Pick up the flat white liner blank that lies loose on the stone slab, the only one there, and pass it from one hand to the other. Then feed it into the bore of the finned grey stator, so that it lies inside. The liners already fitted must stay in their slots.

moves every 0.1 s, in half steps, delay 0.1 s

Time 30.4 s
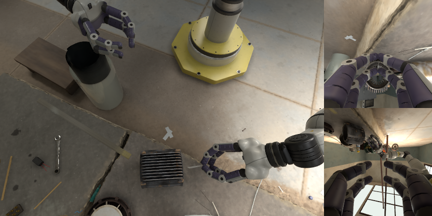C566 R465636379576517437564500577040t529467735i529533735m471533735r471467734e386575539 L554705277428569494508500400000t529510734i529489734m471488735r471512735e715649344

hold
L485502497499500507500
L469502497499500514500
L452506497498500522500
L444504495498498524500
L438506496497498527500
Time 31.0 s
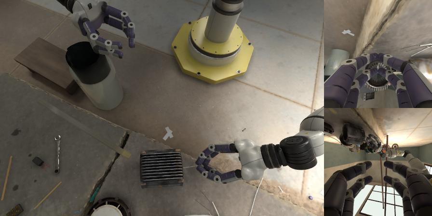C566 R465636379576517437564500577040t529467735i529533735m471533735r471467734e386575539 L548705276423563495507500400000t529510734i529489734m471488735r471512735e712654346

L437506494498498529500
L438508496497498527500
L436508497497498527500e443562542
L442506496497496520500
L447506496498496513500
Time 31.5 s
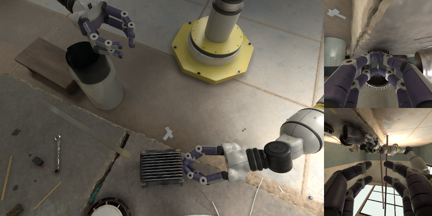C566 R465636379576518437563500577040t529467735i529533735m471533735r471467734e386575539 L532705275410543494506500400000t529510734i529489734m471488735r471512735e700668353

L459502496
L467502498499498503500
L478502498
L484502500m500514494r500486494
Lt500495497i500509496m500510495r500490495
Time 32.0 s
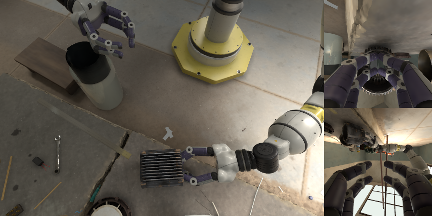C566 R465636379576517437563500577040t529467735i529533735m471533735r471467734e386575539 L521706274408537493508500400000t529510734i529489734m471488735r471512735e690673355

L497500499t500501499i500501498m500502498r500498498
Lt500505501i500496501m500497500r500503500
Lm500496500r500503500
Lt500503501i500497501r500503501
hold
